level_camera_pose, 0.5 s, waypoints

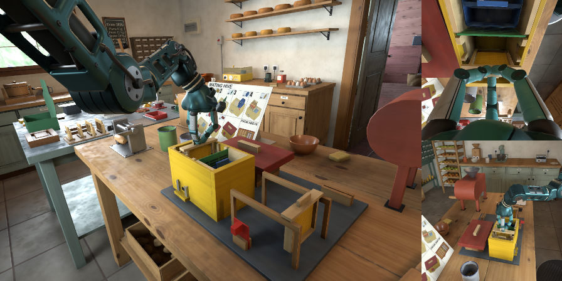R -47 245 659, -6 100 7, -98 -5 -17, 4, tips 0 -8 151, 6 4 152, -14 8 153. Base. Camera 429, -2 36 93, 100 6 0
R488561415494600507402495483004t500500500i500500500m500500500 B500500500

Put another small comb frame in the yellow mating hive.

R489569415494600508402495483000t500506497i491494494m513492493
